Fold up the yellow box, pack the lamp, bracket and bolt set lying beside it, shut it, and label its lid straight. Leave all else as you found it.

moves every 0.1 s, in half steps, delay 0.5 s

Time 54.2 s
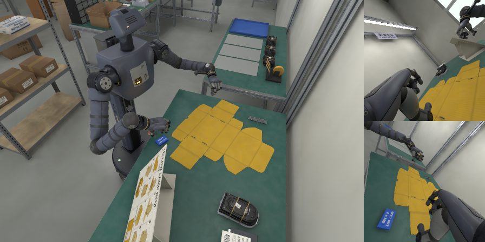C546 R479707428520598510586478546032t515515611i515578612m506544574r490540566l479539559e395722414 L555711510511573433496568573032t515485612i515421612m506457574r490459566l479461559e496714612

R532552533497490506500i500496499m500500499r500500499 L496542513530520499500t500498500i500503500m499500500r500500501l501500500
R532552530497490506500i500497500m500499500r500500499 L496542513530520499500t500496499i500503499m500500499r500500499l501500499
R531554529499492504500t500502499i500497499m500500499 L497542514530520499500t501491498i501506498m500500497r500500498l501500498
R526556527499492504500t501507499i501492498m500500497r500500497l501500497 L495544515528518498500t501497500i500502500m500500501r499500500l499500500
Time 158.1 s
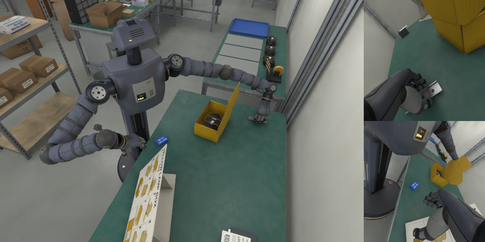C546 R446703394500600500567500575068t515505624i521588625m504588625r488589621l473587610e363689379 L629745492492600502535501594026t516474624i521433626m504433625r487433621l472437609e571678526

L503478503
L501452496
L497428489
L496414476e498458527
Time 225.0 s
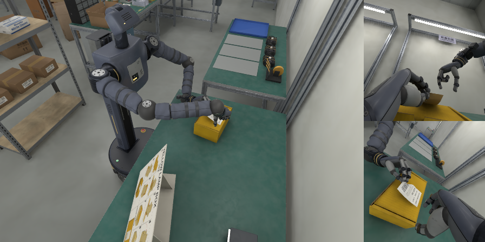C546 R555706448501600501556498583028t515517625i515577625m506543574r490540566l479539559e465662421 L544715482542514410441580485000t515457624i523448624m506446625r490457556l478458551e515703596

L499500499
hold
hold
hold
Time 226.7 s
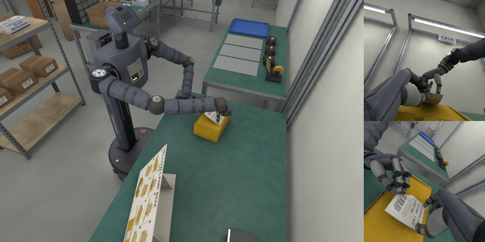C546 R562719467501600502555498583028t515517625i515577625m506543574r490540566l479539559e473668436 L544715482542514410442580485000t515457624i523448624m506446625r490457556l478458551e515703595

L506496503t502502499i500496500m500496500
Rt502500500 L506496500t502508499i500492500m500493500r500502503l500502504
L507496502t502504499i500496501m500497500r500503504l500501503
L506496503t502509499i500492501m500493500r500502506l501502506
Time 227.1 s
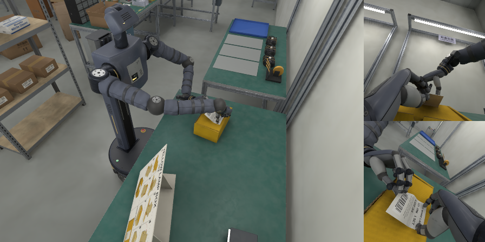C546 R562721468501600501556499583029t514516624i515577625m506543574r490540566l479539559e473669436 L543714482542514410442580485000t514461625i523448624m506446625r490457556l478458551e515703595

Rt502501501 L501496501m500496500
Ri499501501 L493498504t502506499i500494500m500495500r500500503l500500503
L483498511t503502499r500500502l500500502
Rt502502501 L474498514t504499500r500500502l500500502
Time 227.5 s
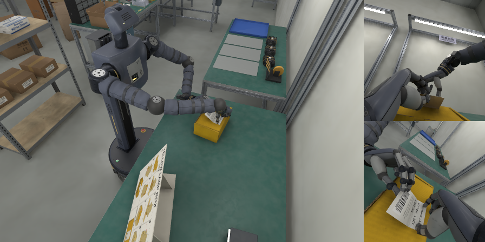C546 R562721468501600501556499583029t514516624i515577625m506543574r490540566l479539559e473669437 L544713482543514411442580485009t514466624i523443624m507441625r490457556l478459551e516703595

Ri499502500 L467496515t507496500r500500502
L473500515t501496501r500500502
Rt502501500 L479502512t499497501l501500501
L489502505r500500501
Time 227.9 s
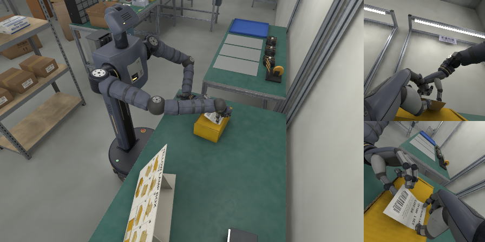C546 R562721468501600501555499583029t514516624i515576625m506543574r490540566l479539559e473669436 L544713483543514411442580485026t513477624i523436625m507435625r490459562l479460557e515703596

Lt499499500
hold
hold
hold
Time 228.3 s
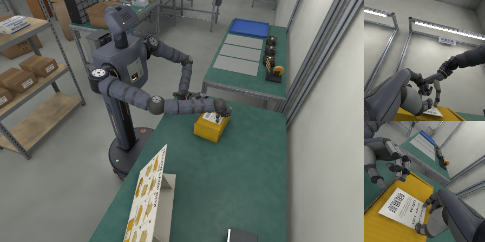C546 R562721468501600501555499583029t515517625i515578626m506543574r490540566l479539559e473669436 L537712486543514411442580485026t517475624i523434625m507434625r490459565l478460559e514703600

hold
Ri500499500 L507504499
L509506497
L506504497
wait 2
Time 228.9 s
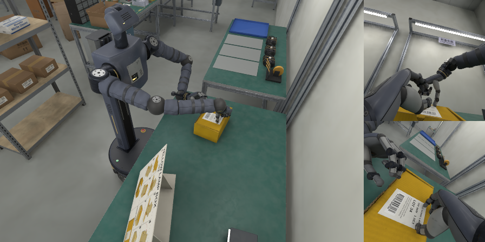C546 R562721468501600501555499583029t515517624i515578626m506543574r490540566l479539559e473669436 L536712487543514411442580485024t515472624i523434625m507434625r490459566l479461560e513703601

R500506497i501499500 L476484518e498490518
R499490501 L454468542t500504500i500496500m500496500e492480541
R484480510t501500500 L476462562e489464561
R467476518t499499500 L507460574500500500500t500504500i500496500m500496500e487448571
R456492520 L521458577t500505500i500495500m500495500e485438576
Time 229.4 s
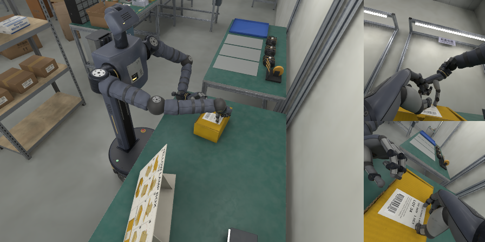C546 R562721468501600501555499583029t515516624i515578625m506543574r490540566l479539559e473669436 L536712487543514411442580485024t515472624i523434625m507434625r490459566l479461560e513703600

R457510519500500500500 L523464573e479438570
R473526512i499500500 L519474557t500505500i500495500m500496500
R489532505 L512482536t500503500
R499524501 L507492516
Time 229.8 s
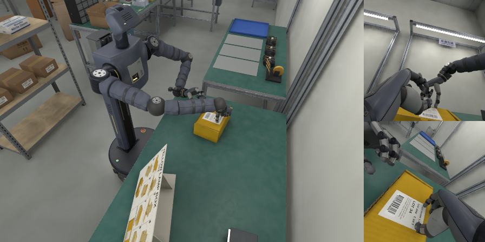C546 R561719469501600501555499583028t517517625i516577626m506543574r490540566l479539559e472668433 L531707495543515411442580485029t515475624i523432625m507431625r490459566l479461560e512699608

R499514499
R500500497
R497486500
R483476508
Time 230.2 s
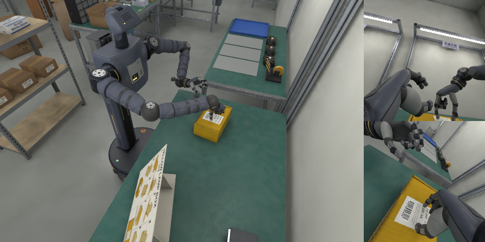C546 R553720473501600501555498583029t516517625i515577625m506543574r490540566l479539559e467668425 L535699510543515411442580485039t515480624i523426625m507426625r490459566l479461560e508686623

R464480518e481484471
R457498522e481486471
R461516521
R477528511
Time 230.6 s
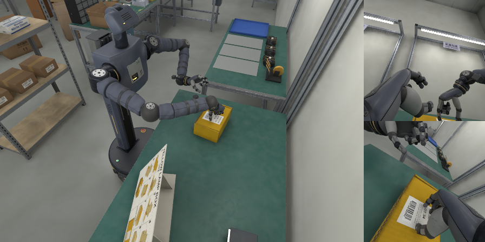C546 R552721473501600501555499583029t515516624i515577626m506543574r490540566l479539559e467669425 L536698512543515411442580485042t515481624i523425625m507425625r490459566l479461560e507684625

R494530503
R500518500
R500512500t499501500
R501498499t500502500
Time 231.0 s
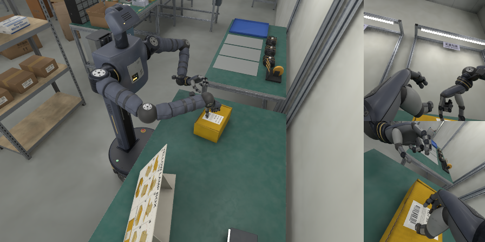C546 R546718476501600501556498583029t515516625i515577626m506543574r490540566l479539559e463666420 L536698512543515411442580485042t515481624i523425625m507425625r490459566l479461560e507684625

R501486499t500505500i500496500
R501484499t501510499i502489499m500500499l500500499
Rt502520496i503479496m500500497r500500497l500500497
Rt500499500i500499500m500500501r500500501l501500500
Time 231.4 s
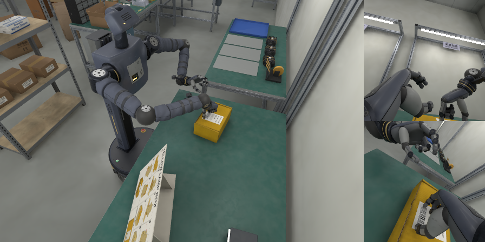C546 R543722478501600501556498583030t515516624i515577625m506543574r490540566l479539559e462668418 L536698512543514411442580485042t515481624i523425625m507425625r490459566l479461560e507684625

R500498500t499498501i499503501r500500501l500500501
Ri498508502
R501498499t499501501i499499501l500500501
Rt500504499i500495499m500501499
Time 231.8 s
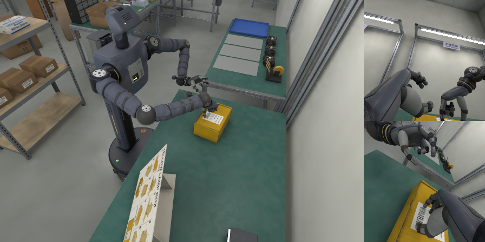C546 R543720478501600501556498583023t515520624i515574625m506543574r490540566l479539559e462667418 L536698512543515411442580485042t515481624i523425625m507425625r490459566l479461560e507685625

R500498500t501512497i501487497m500500497r500500498l501500498
Rt500501500i500499500m500501500r499500500l501500500
Rt500501501i500499501m500500501l500500501
Rt500499501i500501501r500500501l500500501
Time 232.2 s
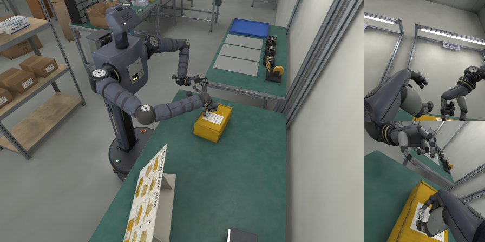C546 R543720478501600501555498583018t515523624i516570625m506543574r490540566l479539559e462667418 L536698512543515411442580485042t515481624i523425625m507425625r490459566l479461560e507685625

R500498500t501511498i501489497m500500498r500500498l500501498
Rt500503499i500497499m500500501r501500500l500500499
Rt499502501i499499501m500500501l500500501
Rt500501500i500500501m500500501r500500501l500500501
